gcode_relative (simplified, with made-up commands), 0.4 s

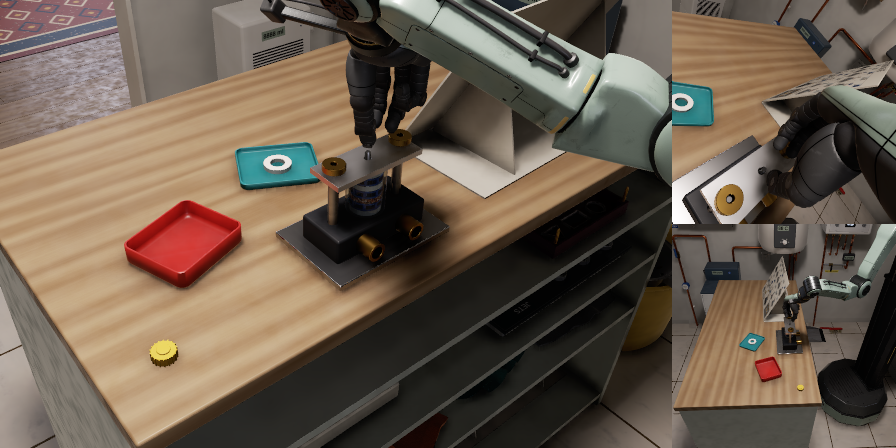R 611 24 173, 0 1 -100, 18 -98 -1, 27, tips 20 35 147, 30 81 149, 8 82 149, -13 49 78. Camera 208 685 628, 45 -64 -62, -81 -58 2

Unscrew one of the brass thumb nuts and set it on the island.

G91 G1 X-7.2 Y-41.8 Z-3.7 A-0.1 B-0.1 C-7.5 S36.5
M100 (thumb) -1.7 -18.9 4.5
M100 (index) 0.7 9.1 1.6
M100 (middle) 1.0 7.3 2.9
M100 (ring) 0.0 0.1 4.1
